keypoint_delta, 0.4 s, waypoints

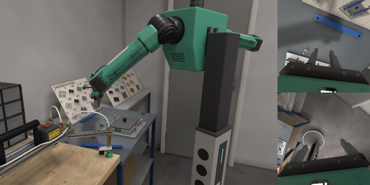R 517 89 1613, 0 100 -1, 93 0 36, 110. L -292 440 1342, 0 100 -1, 16 1 99, 39. Base. Camera 550, 1 24 97, 100 -2 0

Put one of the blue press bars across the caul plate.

R500500500 L453496526455500495544501506 B500500500
